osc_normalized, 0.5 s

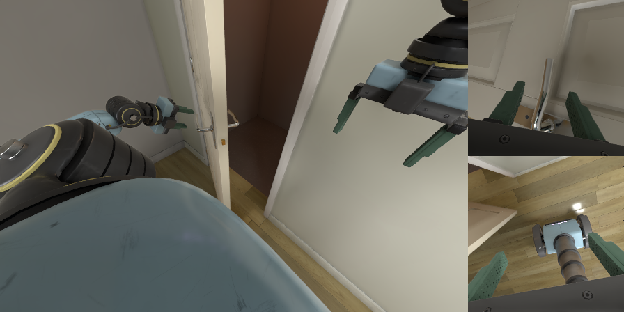R 416 71 1181, 0 0 -100, 0 -100 0, 110. L 266 576 1046, 84 17 -51, 54 -20 82, 57. Camera 73 62 1368, 45 54 -71, 77 -64 0

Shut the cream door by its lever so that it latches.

[0.000, 0.000, 0.000, 0.000, 0.000, 0.000, -1.00, 0.034, 0.019, -0.016, 0.004, -0.015, 0.014, -0.04]
